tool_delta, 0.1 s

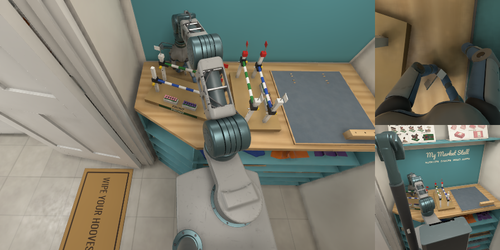R -40 651 744, -5 100 7, 76 0 65, 17, tips 0 -12 159, 83 0 157, 0 24 160, -124 0 138. Base. Camera 674, 0 87 50, 100 0 0

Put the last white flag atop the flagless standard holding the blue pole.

R501500492500500500485t500505498i500500500m500495498r501500500 B500500500
